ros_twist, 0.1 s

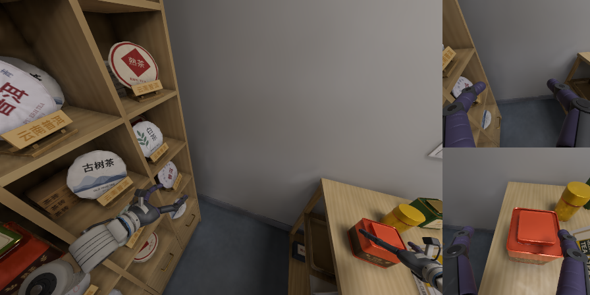R 319 -606 1042, 79 -23 -57, -29 -96 -1, 126, tips 0 -75 146, 0 74 147. L 419 177 1184, 84 -41 -35, -44 -90 0, 96, tips 0 56 146, 0 -56 147. Base. Head 0 38. Camera 101 -3 1635, 79 0 -62, 0 -100 0

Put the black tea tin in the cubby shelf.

right_twist: {linear: {x: -0.005, y: 0.001, z: 0.003}, angular: {x: 0.00, y: 0.00, z: 0.00}}
right_gripper: {position: 0.126}
right_thumb: {thumb_x: 0.000, thumb_y: 0.000, thumb_z: 0.000}
right_index: {index_x: 0.000, index_y: 0.000, index_z: 0.000}
left_twist: {linear: {x: -0.006, y: 0.002, z: 0.002}, angular: {x: 0.00, y: 0.00, z: 0.00}}
left_gripper: {position: 0.096}
left_thumb: {thumb_x: 0.000, thumb_y: 0.000, thumb_z: 0.000}
left_index: {index_x: 0.000, index_y: 0.000, index_z: 0.000}
cmd_vel: {linear: {x: 0.061, y: -0.039}, angular: {z: -0.21}}
head: {pan: 0.00, tilt: 0.00}
